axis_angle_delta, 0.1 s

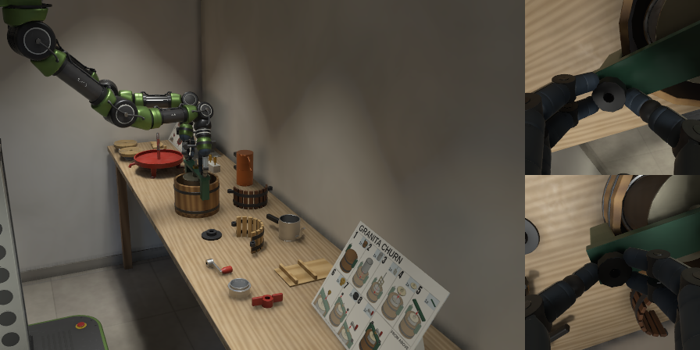R 670 -110 1011, 4 15 -99, 19 97 15, 19, tips 0 -19 145, 12 18 146, -12 18 146. L 668 106 1011, 8 12 -99, -54 -83 -15, 19, tips 0 18 144, 12 -20 146, -12 -18 146. Base. Camera 31 -2091 1753, 39 86 -34, 91 -41 2

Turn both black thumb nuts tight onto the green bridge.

right position: -0.2 -0.1 0.1; rotation: -0.01 0.02 -1.00 41.5; gripper: 0.5; thumb: 0.0 1.3 -0.5; index: 0.0 -1.1 -0.4; middle: 0.0 -1.1 -0.4
left position: -0.2 -0.1 0.1; rotation: -0.01 0.02 -1.00 41.0; gripper: 0.5; thumb: 0.0 -1.1 -0.4; index: 0.0 1.3 -0.4; middle: 0.0 1.1 -0.4
base: 0.0 0.0 0.0
